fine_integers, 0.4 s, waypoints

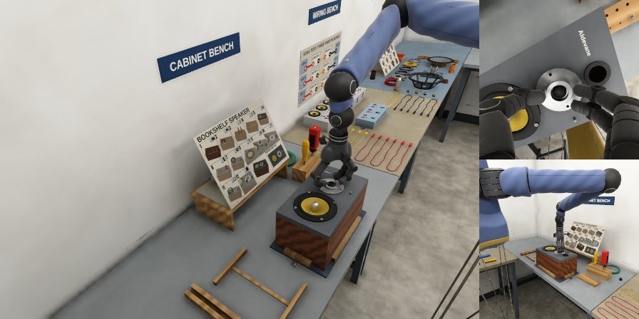R 555 -265 195, 1 1 -100, -67 -74 -1, 42, tips 0 -33 159, 15 31 161, -15 31 161. Base. Camera 437 629 890, 40 -73 -56, -90 -44 -6
55494,-26474,19458,-29236,11240,-72,4226,0,-3336,15888,1517,3150,16056,-1517,3130,16070,0,0,0

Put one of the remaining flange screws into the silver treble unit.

55508,-30993,22688,-28904,12015,-111,2747,0,-2860,15854,1517,2644,15924,-1517,2626,15940,0,-2,1
